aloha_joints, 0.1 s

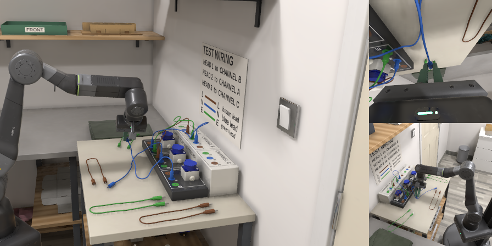R joints 33 28 68 38 87 -88, 523 -201 91, 30 53 -79, -81 59 8, 12. Torso joints 258. Base. Camera -481 -1269 636, 75 59 -31, 63 -78 4
[0.576, 0.481, 1.187, 0.655, 1.527, -1.537, 0.11, 0.258, 0.000, 0.000, 0.000]

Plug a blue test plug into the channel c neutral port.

[0.644, 0.413, 1.214, 0.627, 1.476, -1.167, 0.00, 0.258, 0.000, 0.000, 0.000]
